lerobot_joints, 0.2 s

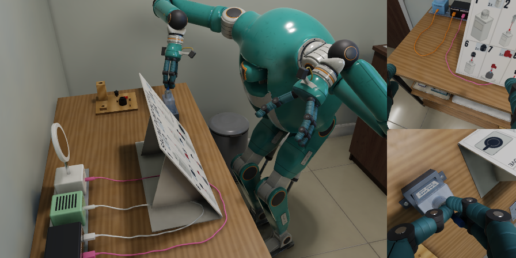R joints 102 80 -58 137 86 -70 37, 438 -117 948, 34 34 -88, 59 65 48, 0, tips 0 -7 145, 12 2 145, -12 9 147. L joints 7 69 68 141 -102 94 -60, 393 434 1056, 79 4 -61, 3 -100 -3, 126, tips 0 75 145, 12 -74 147, -12 -74 147. Torso joints 388. Base. Camera 932 1006 1542, -39 -74 -55, -88 47 -2
{"right_j1.pos": 102.2, "right_j2.pos": 80.4, "right_j3.pos": -58.3, "right_j4.pos": 136.6, "right_j5.pos": 86.0, "right_j6.pos": -70.0, "right_j7.pos": 36.7, "right_grip.pos": 0, "right_thumb_x.pos": 0.0, "right_thumb_y.pos": -6.6, "right_thumb_z.pos": 145.5, "right_index_x.pos": 11.5, "right_index_y.pos": 1.6, "right_index_z.pos": 144.8, "right_middle_x.pos": -11.5, "right_middle_y.pos": 8.7, "right_middle_z.pos": 147.3, "left_j1.pos": 7.0, "left_j2.pos": 68.6, "left_j3.pos": 67.8, "left_j4.pos": 140.5, "left_j5.pos": -101.8, "left_j6.pos": 93.8, "left_j7.pos": -59.7, "left_grip.pos": 100, "left_thumb_x.pos": 0.0, "left_thumb_y.pos": 75.1, "left_thumb_z.pos": 145.4, "left_index_x.pos": 11.5, "left_index_y.pos": -74.1, "left_index_z.pos": 146.5, "left_middle_x.pos": -11.5, "left_middle_y.pos": -74.1, "left_middle_z.pos": 146.5, "t1.pos": 387.6, "forward.pos": 0.0, "left.pos": 0.0, "turn_left.pos": 0.0}

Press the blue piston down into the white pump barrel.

{"right_j1.pos": 102.3, "right_j2.pos": 80.1, "right_j3.pos": -58.0, "right_j4.pos": 133.9, "right_j5.pos": 90.1, "right_j6.pos": -70.5, "right_j7.pos": 34.3, "right_grip.pos": 0, "right_thumb_x.pos": 0.0, "right_thumb_y.pos": 5.7, "right_thumb_z.pos": 139.7, "right_index_x.pos": 11.5, "right_index_y.pos": -4.4, "right_index_z.pos": 142.7, "right_middle_x.pos": -11.5, "right_middle_y.pos": -4.7, "right_middle_z.pos": 141.5, "left_j1.pos": 7.0, "left_j2.pos": 68.6, "left_j3.pos": 67.8, "left_j4.pos": 140.5, "left_j5.pos": -101.9, "left_j6.pos": 93.8, "left_j7.pos": -59.7, "left_grip.pos": 100, "left_thumb_x.pos": 0.0, "left_thumb_y.pos": 75.2, "left_thumb_z.pos": 145.4, "left_index_x.pos": 11.5, "left_index_y.pos": -74.1, "left_index_z.pos": 146.5, "left_middle_x.pos": -11.5, "left_middle_y.pos": -74.1, "left_middle_z.pos": 146.5, "t1.pos": 387.6, "forward.pos": 0.0, "left.pos": 0.0, "turn_left.pos": 0.0}
